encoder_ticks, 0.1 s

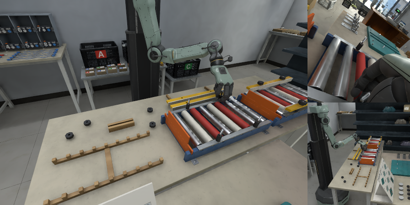R joints -67 10 99 -35 -85 55, 389 445 76, 8 2 -100, 99 14 9, 26, tips 20 34 149, 31 79 150, 8 79 150, -13 49 74. Torso joints 720. Base. Camera 1017 82 487, -81 0 -59, -1 100 2
1285,2157,3178,1650,1080,2670,26,20,34,149,31,79,150,8,79,150,-13,49,74,720,0,0,2048

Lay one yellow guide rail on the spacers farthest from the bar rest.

1285,2157,3179,1649,1080,2670,27,20,34,149,30,79,150,8,79,150,-13,48,79,720,0,0,2048
